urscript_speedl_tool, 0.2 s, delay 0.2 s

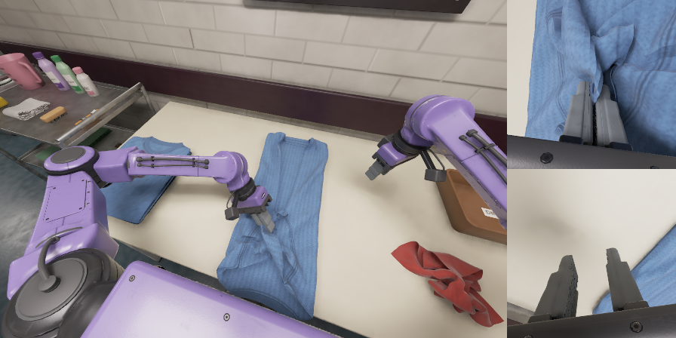R 361 419 322, 4 99 13, -92 8 -38, 32. L 41 510 196, 49 75 -44, -75 62 23, 7. Base. Head 17 52. Camera 556, 0 78 62, 100 0 0

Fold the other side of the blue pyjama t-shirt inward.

speedl(in_tool([0.000, 0.000, 0.000, 0.00, 0.00, 0.00]), a=5) # right
rq_move(167) # right
speedl(in_tool([-0.002, -0.002, 0.002, 0.00, 0.00, 0.00]), a=5) # left
rq_move(242) # left
set_base([0.000, 0.000, 0.00])
set_head([0.00, 0.00])
